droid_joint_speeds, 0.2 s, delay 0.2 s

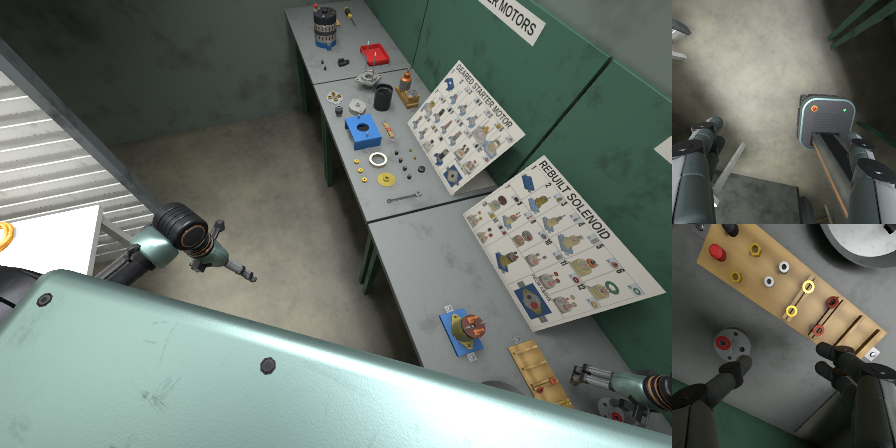R joints -29 59 78 66 -54 -80, 261 -595 882, 2 0 -100, 38 92 1, 69, tips 0 -44 145, 12 42 146, -12 42 146. L joints -27 44 123 38 -88 113, 293 358 980, 0 0 -100, 0 -100 0, 126, tips 0 75 145, 12 -74 147, -12 -74 147. Torso joints 915. Base. Camera 116 16 1660, 49 13 -86, 25 -97 0

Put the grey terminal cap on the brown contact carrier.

[0.58, -0.21, -1.02, 0.12, -0.06, -0.59, 0.45, 0.000, 0.000, 0.000, 0.000, 0.000, 0.000, 0.000, 0.000, 0.000, 0.00, 0.01, 0.00, 0.00, 0.01, 0.00, 0.00, 0.000, 0.000, 0.000, 0.000, 0.000, 0.000, 0.000, 0.000, 0.000, 0.000, 0.000, 0.000, 0.00]
